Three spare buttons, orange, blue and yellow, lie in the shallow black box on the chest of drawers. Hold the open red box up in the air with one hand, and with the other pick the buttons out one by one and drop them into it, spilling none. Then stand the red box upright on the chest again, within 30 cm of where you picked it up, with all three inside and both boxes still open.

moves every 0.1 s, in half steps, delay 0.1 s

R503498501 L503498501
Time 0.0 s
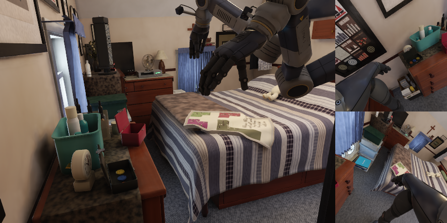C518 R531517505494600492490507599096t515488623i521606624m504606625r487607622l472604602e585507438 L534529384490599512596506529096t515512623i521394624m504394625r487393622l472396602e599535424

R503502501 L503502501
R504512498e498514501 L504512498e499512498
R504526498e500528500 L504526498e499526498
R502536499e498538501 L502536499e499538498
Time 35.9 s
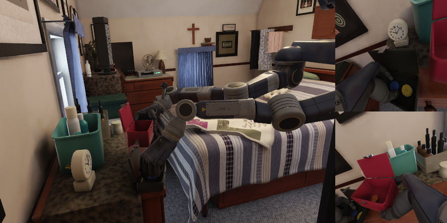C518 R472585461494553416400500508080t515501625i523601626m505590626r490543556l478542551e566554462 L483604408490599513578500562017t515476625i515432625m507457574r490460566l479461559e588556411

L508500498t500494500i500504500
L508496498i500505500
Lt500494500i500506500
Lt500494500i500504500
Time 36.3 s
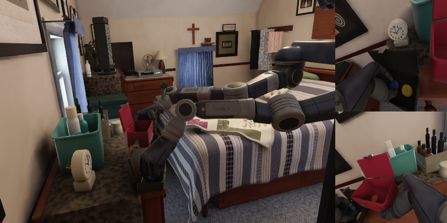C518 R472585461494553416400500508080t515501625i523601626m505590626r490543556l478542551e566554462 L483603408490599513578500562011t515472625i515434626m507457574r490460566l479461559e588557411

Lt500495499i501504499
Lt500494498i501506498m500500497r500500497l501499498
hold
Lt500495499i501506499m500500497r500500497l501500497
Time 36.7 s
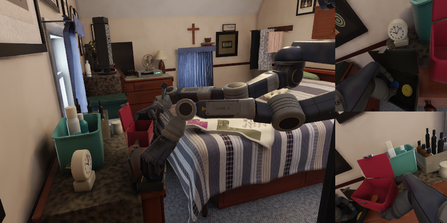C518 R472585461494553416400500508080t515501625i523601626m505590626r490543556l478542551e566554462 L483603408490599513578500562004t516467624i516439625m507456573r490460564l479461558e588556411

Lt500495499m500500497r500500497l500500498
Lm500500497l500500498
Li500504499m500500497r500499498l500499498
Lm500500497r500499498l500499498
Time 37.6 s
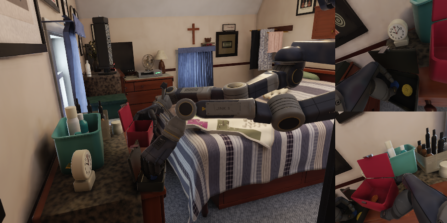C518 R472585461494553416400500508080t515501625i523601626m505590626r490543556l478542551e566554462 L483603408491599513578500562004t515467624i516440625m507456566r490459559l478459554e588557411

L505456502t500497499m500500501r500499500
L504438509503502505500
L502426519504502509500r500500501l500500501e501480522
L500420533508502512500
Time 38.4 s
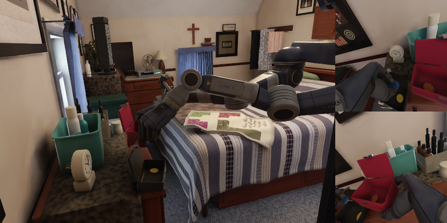C518 R472585461494553416400500508080t515501625i523601626m505590626r490543556l478542551e566554462 L480573422474594523579507561004t515467624i516440625m507456567r490458560l478459555e591551422

L491442566516502524500
L491466570516502524500
L489490571515502522500
L491510562511502519500
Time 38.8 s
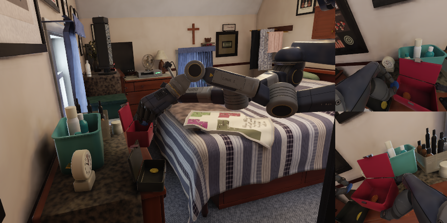C518 R472585461494553416400500508080t515501625i523601626m505590626r490543556l478542551e566554462 L477565438459585533578514561004t515467624i516440625m507456567r490458560l478459555e593552427

L494522547509502515500
L498522528507500510500
L501518513503500505500m500500501
hold
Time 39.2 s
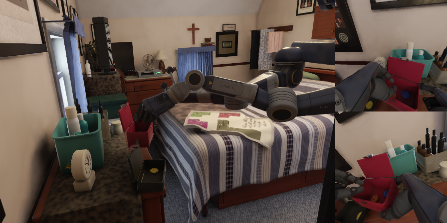C518 R472585461494553416400500508080t515501625i523601626m505590626r490543556l478542551e566554462 L475569445453580537577517561000t515464623i516442624m507456567r490458560l478459555e595556429

Lt500499501i500501501m499500507r500501506l501502505
Rt502536498m501480498
L504498498t500498501
Lt500496500i500504500l500500501
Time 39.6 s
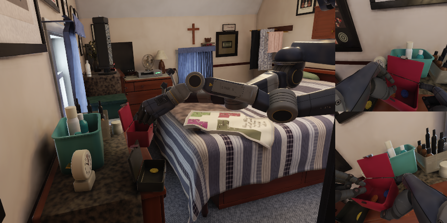C518 R472585461494553416400500508080t515501625i523601626m506591626r490543556l478542551e566554462 L475570446453580537577517561000t515464624i516443625m506457574r490460565l479461559e595557429

Lt500496500
Lt500496500i501504500
Lt500496500i501504500
Lt500497499i501504499m500500499
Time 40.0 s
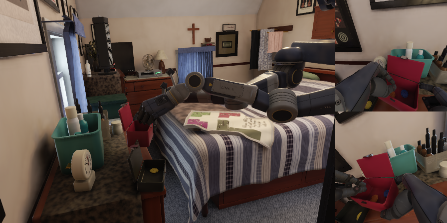C518 R472585461494553416400500508080t515502625i524601626m506591626r490543556l478542551e566554462 L475570446453580537577517561000t515460624i516446626m506456574r490459566l479461560e595557429

L506494495t500499499i500501499
L506488490499500498500t500507500i499493500
L511484477495502494500t500514500i498486500m500500501
L516482459492502488500t500515500i499485500
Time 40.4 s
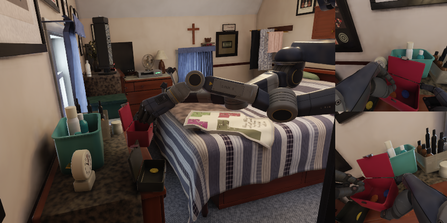C518 R472585461494553416400500508080t515502625i524601626m506591626r490543556l478542551e566554462 L476568443455582536578517560001t515465624i516442626m506456574r490459566l479461560e595556429

L520490444490502483500i499489500
L522504434485504478500
L522528434482504475500t500502500
L520552444481504474500
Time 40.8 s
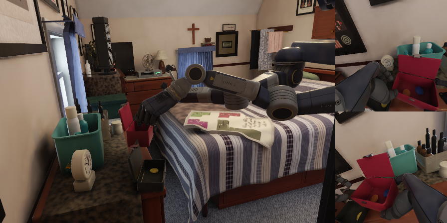C518 R472585461494553416400500508080t515502625i524601626m506591626r490543556l478542551e566554462 L480570430469591528582511557017t515475624i515431625m506456575r490459566l479461560e592553425

L517570452484504475500
L514576456484504476500
L514574465485502478500
Rt504535498m499479497 L511560473488502484500
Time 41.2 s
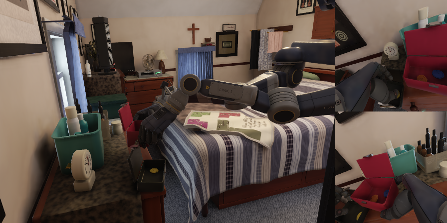C518 R472585461494553416400500508080t515502625i524601626m506591626r490543556l478542551e566554462 L483586421487598517584502554017t515476624i515431625m506456575r490459566l479461560e590553418

L509542482493502490500
L506524490
L507510497497500499500
hold
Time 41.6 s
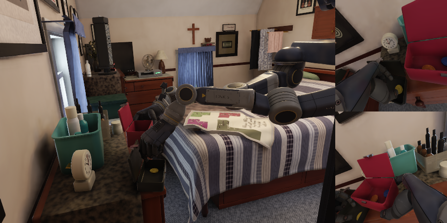C518 R472585461494553416400500508080t515501625i523602626m506591626r490543556l478542551e566554462 L483593418491599514585500553017t515476624i515431625m506456575r490459566l479461560e589553415

hold
hold
hold
L505504497
L506514499
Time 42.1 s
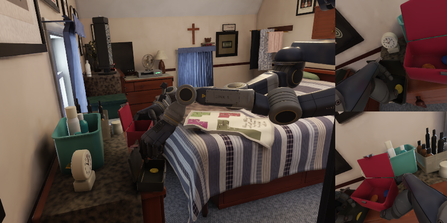C518 R472585461494553416400500508080t515501625i523602626m506591626r490543556l478542551e566554462 L483593418492599513585500553017t515476624i515431625m506456575r490459566l479461560e589553416

L508526498
L508534498
L506536499
Rt502536497 L506532499
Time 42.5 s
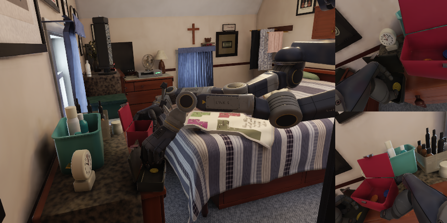C518 R472585461494553416400500508080t515501625i523602626m506591626r490543556l478542551e566554462 L484600418492599513585500553017t515476624i515431625m506456575r490459566l479461560e589556416

L505520497
L505510497
hold
hold
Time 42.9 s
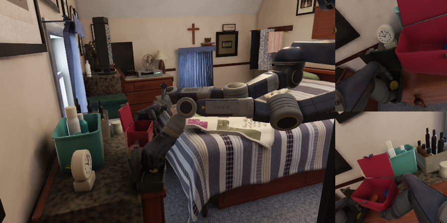C518 R472585461494553416400500508080t515502625i524602626m506591626r490543556l478542551e566554462 L484604419491599513585500553017t515476624i515431625m506456575r490459566l479461560e589557415

hold
L505498497t500496500i500504500
L507494497t500495500i500505500
Lt500495500i500505500
L506496499t500496500i500505500
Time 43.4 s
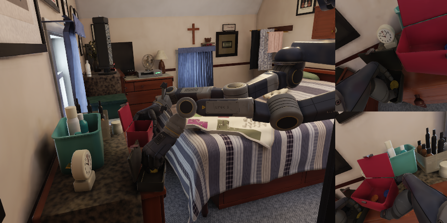C518 R472585461494553416400500508080t515502625i524602626m506591626r490543556l478542551e566554462 L484603418492599513585500553012t515472624i515435626m506456575r490459566l479461560e589558415

Lt500496500i500505500
Lt500496500i500501500
Lt500496500
Lt500496500
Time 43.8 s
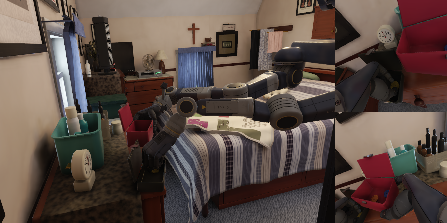C518 R472585461494553416400500508080t515502625i524602626m506591626r490543556l478542551e566554462 L484603418492599513585500553006t515468624i516437626m506456575r490459566l479461560e590557415

Lt500495500
Lt500497500
Lt500496499i501506499m500500499r500500499
Lt500496498i501507498m500500497r500500497l500500498
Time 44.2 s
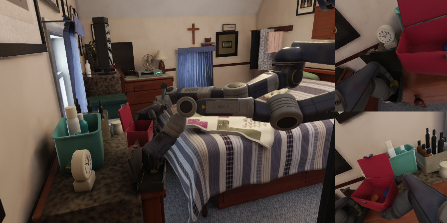C518 R472585461494553416400500508080t515502625i524602626m506591626r490543556l478542551e566554462 L484603418492599513585500553004t516465625i516437626m506456575r490459566l479461560e589557415

Ll501500497
Lm500500497r500500497
Lm500500497r500500497l501499497
Lm500500497
Lm500500497r499499498
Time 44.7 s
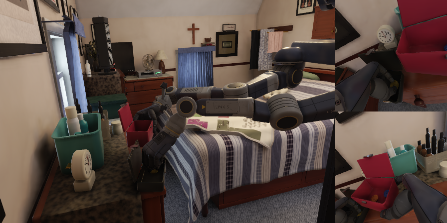C518 R472585461494553416400500508080t515502625i524602626m506591626r490543556l478542551e566554462 L484603418492599513585500553004t515466624i516439625m506456571r491460562l479461556e590557415

L508498498m500500497r499499498l500499499
hold
hold
hold
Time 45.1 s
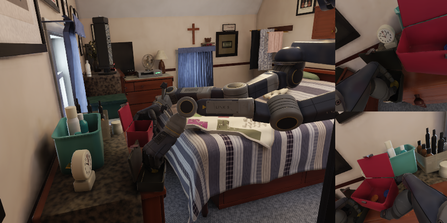C518 R472585461494553416400500508080t515502625i524602626m506591626r490543556l478542551e566554462 L484603418492599513585500553004t515466624i516439625m506456567r490459560l479460554e590558415

L506496499
L506488499
L506470499
L504452500504500503500
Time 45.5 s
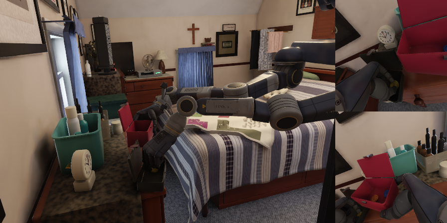C518 R472585461494553416400500508080t515502625i524602626m506591626r490543556l478542551e566554462 L484602419492599513585500553004t515466624i516439625m506456567r490459560l479460554e590558415

L503430505505498506500
L503412512507498510500
L500404520510498517500e507482528
L497404526516498524500
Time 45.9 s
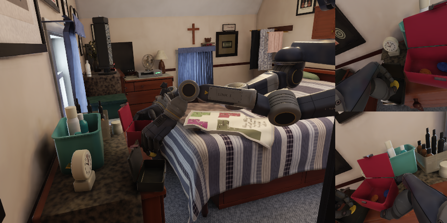C518 R472585461494553416400500508080t515502625i524602626m506591626r490543556l478542551e566554462 L483586421486597517584503554004t515466624i516439625m506456567r490459560l479460554e590555418

L493406532518496525500
L491416537519496526500
L488442545517496527500
L485472549516496525500
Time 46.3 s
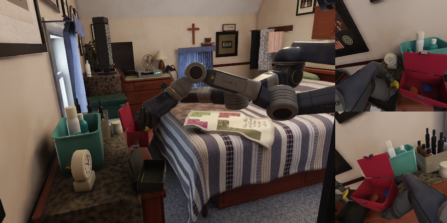C518 R472585461494553416400500508080t515502625i524602626m506591626r490543556l478542551e566554462 L480567429467590529581511557004t515466624i516439625m506456567r490459560l479460554e592553425

L485500547515498522500
L486518542512498516500
L493524528510498511500
L499520512
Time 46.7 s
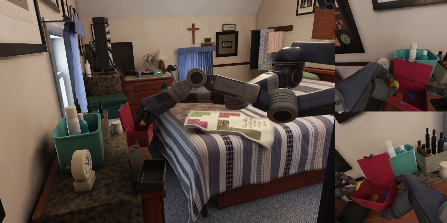C518 R472585461494553416400500508080t515502625i524602626m506591626r490543556l478542551e566554462 L475568440454581537578517561004t515466624i516439625m506456567r490459560l479460554e595558428

L504508503502500504500
L504502500
hold
hold
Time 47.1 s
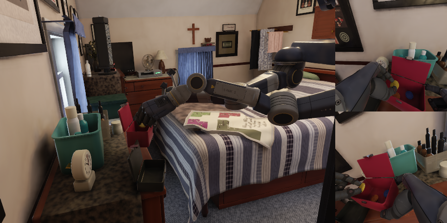C518 R472585461494553416400500508080t515502625i524602626m506591626r490543556l478542551e566554462 L475569441453580538578517561004t515466624i516439625m506456567r490459560l479460554e595559429

hold
hold
L503498496
hold
L503496496
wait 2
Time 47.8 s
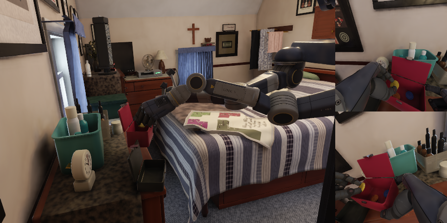C518 R472585461494553416400500508080t515502625i524602626m506591626r490543556l478542551e566554462 L475569441453580538578517561004t515466624i516439625m506456567r490459560l479460554e595559428

hold
Lt500496499i500504499
Lt500502500i500499500m500500502r500500502l500500502
Lt500508500i499494500m500501504l501502503
Rt501536497m501480497 Lt500510500i499492500m500500503r501503504l501502503
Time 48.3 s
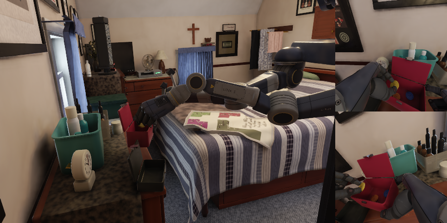C518 R472585461494553416400500508080t515502625i524602626m506591626r490543556l478542551e566554462 L475569441453580538578517561006t515468624i516438625m506456569r490459561l479460556e595559428

Lm500500502r500502504l500501504
Lm500500502r500501503l500500502
Lm500500502
Li500499500m500500502r500499501l500500501
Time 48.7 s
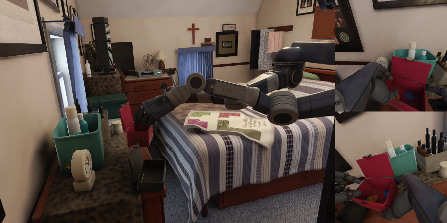C518 R472585461494553416400500508080t514502625i524602626m507591626r490543556l478542551e566554462 L475569441453580538578517561017t515476624i515431625m506456572r490461565l479461559e595559428

L505494496m500500502r500499501
Rt503536497m499479497 L506488493m500500502
L511478481
L518470467
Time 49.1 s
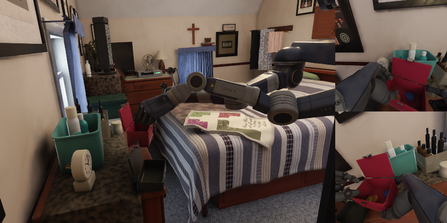C518 R472585461494553416400500508080t514502625i524602626m506591626r490543556l478542551e566554462 L475567439453580538577517561018t515476624i515430625m506457574r490460566l478461560e595558428

R502498499 L528470451498500501500
R500500500 L539476433495500503500
R495506503t504536497i499492502 L549486422492502506500e517542508
R488510503 L556494416487502510500
